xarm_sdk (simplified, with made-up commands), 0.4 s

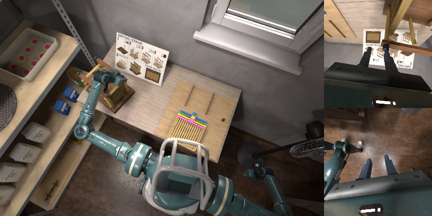R 267 -470 478, -8 8 -99, 31 -95 -10, 36. L 457 532 807, 56 -16 -82, 28 96 1, 36. Base. Camera 6 66 1850, 33 14 -93, 40 -92 0
right.set_servo_cartesian([267.4, -470.0, 478.2, -174.0, 3.1, 18.3])
right.set_gripper_position(276)
left.set_servo_cartesian([457.2, 532.5, 807.0, 179.5, 35.4, 163.3])
left.set_gripper_position(276)
base.move(0.0, 0.0, 0.0)

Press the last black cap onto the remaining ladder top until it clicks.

right.set_servo_cartesian([268.1, -469.9, 477.9, -174.0, 3.1, 18.3])
left.set_servo_cartesian([471.5, 427.7, 783.6, 180.6, 36.3, 156.8])
left.set_gripper_position(307)
base.move(0.1, 0.2, 0.0)
